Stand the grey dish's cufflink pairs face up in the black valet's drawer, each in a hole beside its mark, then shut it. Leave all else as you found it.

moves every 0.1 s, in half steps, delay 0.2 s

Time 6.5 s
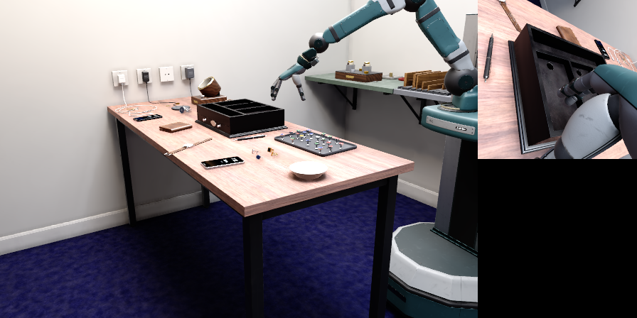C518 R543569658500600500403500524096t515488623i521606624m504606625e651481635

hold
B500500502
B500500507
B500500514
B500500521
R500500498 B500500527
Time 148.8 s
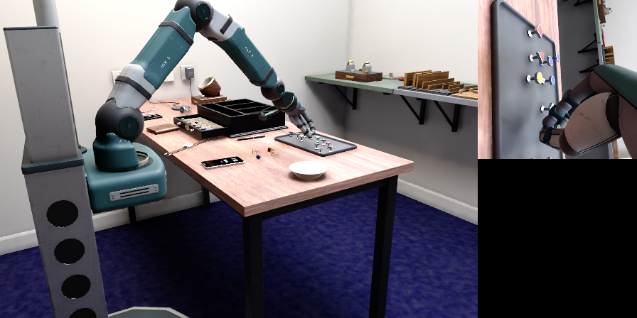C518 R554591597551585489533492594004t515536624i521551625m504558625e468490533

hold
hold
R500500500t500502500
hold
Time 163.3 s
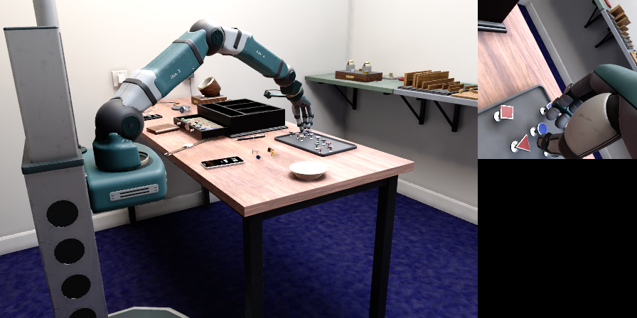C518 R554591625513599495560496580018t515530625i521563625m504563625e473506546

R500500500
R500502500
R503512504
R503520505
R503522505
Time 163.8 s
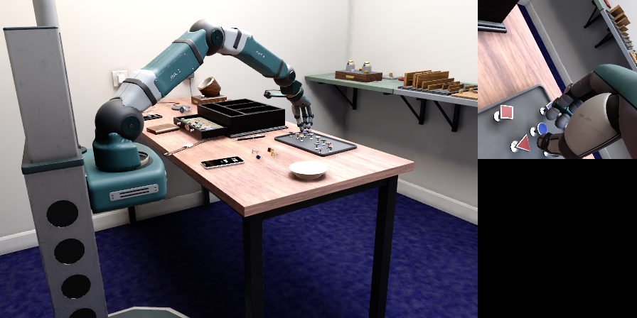C518 R554591625513599495560496580018t515530625i521563625m504563625e474506546

R500520502
hold
hold
R500500500
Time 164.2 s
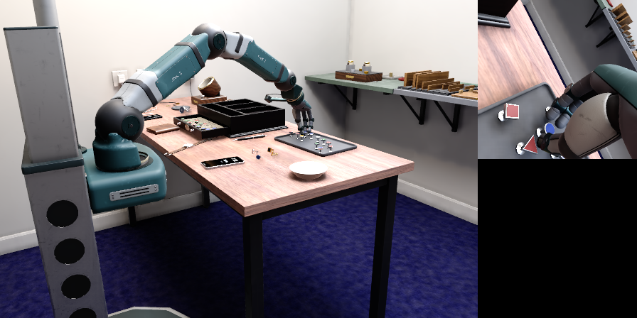C518 R555595626513599495560496580018t515530625i521563625m504563625e475508547

Rt500506500i500496500m500496500
hold
Rt500506500i500496500m500496500
Rt500501500i500499500
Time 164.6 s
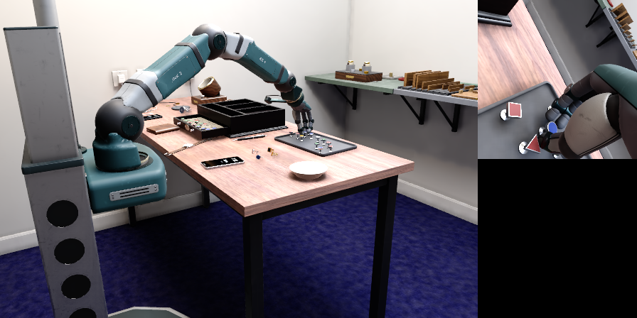C518 R555596626513599495560496580014t515533625i521562625m504561625e475509547

Rt501504499m500500499
hold
Rt500505499i500497500m500499500
Ri500497499
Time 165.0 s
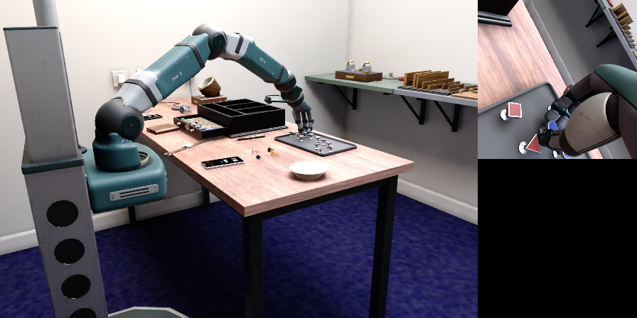C518 R555596626513599495560496580011t515534625i521561626m504560625e475509547

hold
hold
R500474500t501505498i499497499m500498499
R496446499
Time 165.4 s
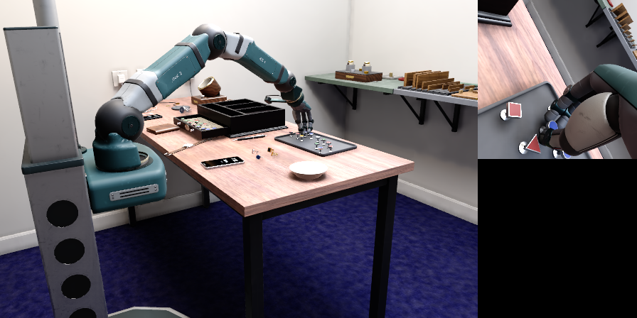C518 R555596626513599495560496580011t515535625i521560625m504560626e475509547

R475432497500498500500t501506498
R450440496500496500500i500496499m500498499
R424462497502492500500t500505499
R403486496502490500500
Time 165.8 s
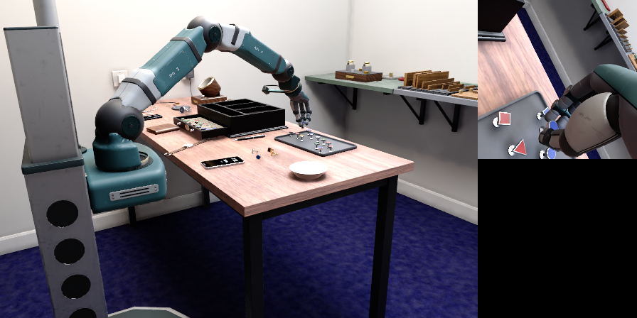C518 R551585625513599495559496580010t515535624i521560625m504560625e472503545

R394498493500490502500
R391500496500488502500
R391500496500488502500t500507498
R393500496500488502500
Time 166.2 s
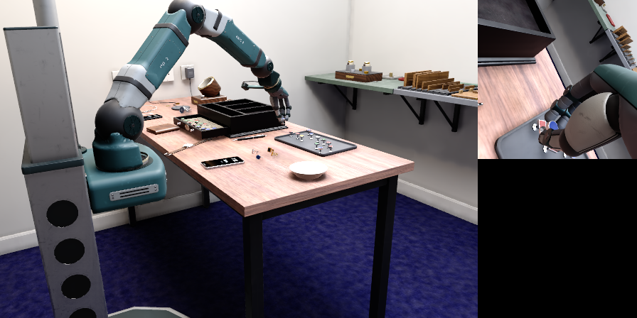C518 R531582624514599498553495584010t515535625i521560625m504560625e461491541

R393500496500488502500t500508498i500496499
R391500496502486502500m500497499
R391500496502484502500
R391500496500484502500t501507498
